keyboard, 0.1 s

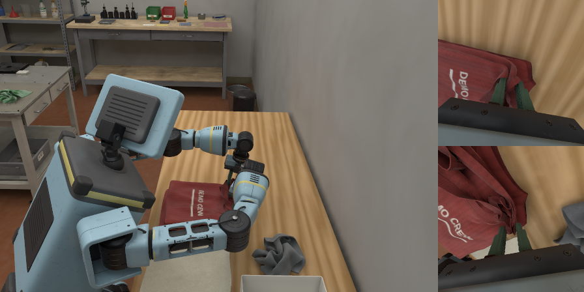R 92 946 1140, -23 97 0, 91 22 -35, 22. L 80 945 1344, -21 98 -1, 98 21 -4, 22. Base. Camera 1041, 1 49 87, 100 -2 0

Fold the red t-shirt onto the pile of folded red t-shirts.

R> d2 r10 k1 e1 l1 L> r10 e1 l1
